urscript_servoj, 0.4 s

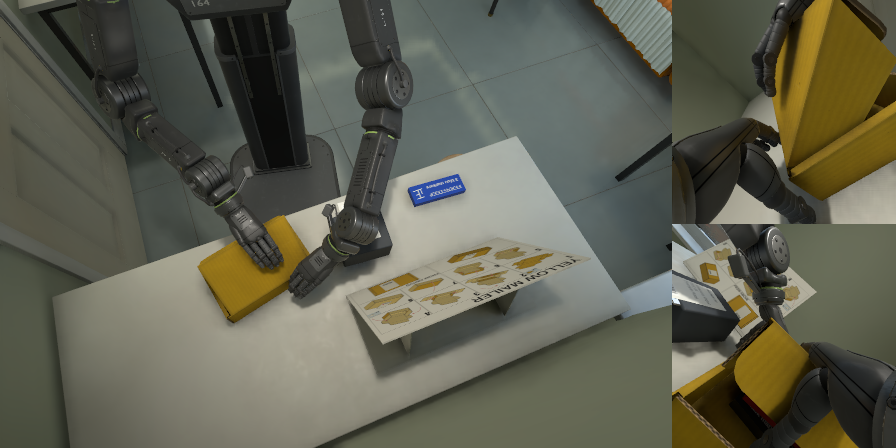R joints 12 19 -40 96 10 -37 14, 504 -24 863, 27 17 -95, 81 49 32, 81, tips 13 -18 98, 17 100 97, 3 102 97, -10 99 98, -24 95 80. L joints 38 16 -49 51 81 -43 -57, 570 60 812, 2 -16 -99, -50 85 -15, 81, tips 13 10 103, 18 -81 106, 3 -90 105, -11 -90 102, -24 -88 86. Torso joints 841. Base. Camera 837 85 1740, -38 6 -92, 15 99 0
servoj([0.2009, 0.3317, -0.7035, 1.6723, 0.1829, -0.6479, 0.2457]) # right
rq_move(0) # right
set_thumb([0.013, -0.018, 0.098]) # right
set_index([0.017, 0.100, 0.097]) # right
set_middle([0.003, 0.102, 0.097]) # right
set_ring([-0.010, 0.099, 0.098]) # right
set_little([-0.024, 0.095, 0.080]) # right
servoj([0.6678, 0.2792, -0.8595, 0.8975, 1.4125, -0.7543, -1.0014]) # left
rq_move(0) # left
set_thumb([0.013, 0.010, 0.103]) # left
set_index([0.018, -0.081, 0.106]) # left
set_middle([0.003, -0.090, 0.105]) # left
set_ring([-0.011, -0.090, 0.102]) # left
set_little([-0.024, -0.088, 0.086]) # left
set_torso([0.841])
set_base([0.000, 0.000, 0.0000])

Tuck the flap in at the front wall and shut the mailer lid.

servoj([0.2058, 0.3327, -0.7093, 1.6711, 0.1896, -0.6764, 0.2447]) # right
set_thumb([0.012, -0.015, 0.099]) # right
set_index([0.017, 0.098, 0.098]) # right
set_middle([0.003, 0.100, 0.099]) # right
set_ring([-0.010, 0.097, 0.099]) # right
set_little([-0.024, 0.094, 0.082]) # right
servoj([0.6674, 0.2796, -0.8596, 0.8987, 1.4129, -0.7548, -1.0028]) # left
set_thumb([0.013, 0.011, 0.103]) # left
set_index([0.018, -0.080, 0.106]) # left
set_middle([0.003, -0.089, 0.106]) # left
set_base([0.000, 0.000, 0.0003])
